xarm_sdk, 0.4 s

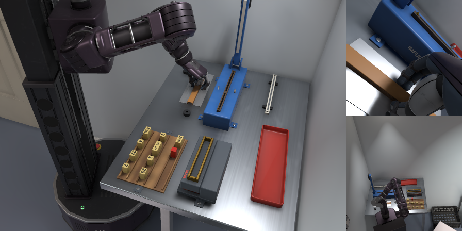R 436 -17 15, 0 0 -100, 94 -34 0, 24, tips 12 22 104, 20 59 105, 5 59 105, -9 35 47, -18 35 43. Base. Camera 350 -996 778, 0 73 -68, 100 1 0
arm.set_servo_cartesian([436.3, -16.8, 14.8, -179.9, 0.1, 70.4])
arm.set_gripper_position(257)
arm.move_thumb(11.7, 22.0, 103.9)
arm.move_index(20.2, 59.2, 104.9)
arm.move_middle(5.0, 58.8, 105.0)
arm.move_ring(-8.7, 35.0, 47.1)
arm.move_little(-18.2, 34.7, 42.9)
base.move(0.0, 0.0, 0.0)

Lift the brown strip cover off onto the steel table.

arm.set_servo_cartesian([435.7, -16.9, 23.0, -179.9, 0.1, 70.4])
arm.set_gripper_position(293)
arm.move_thumb(11.8, 20.6, 104.2)
arm.move_index(20.2, 59.8, 105.0)
arm.move_middle(5.0, 60.8, 105.0)
arm.move_ring(-8.4, 34.7, 47.3)
arm.move_little(-17.7, 33.7, 44.4)
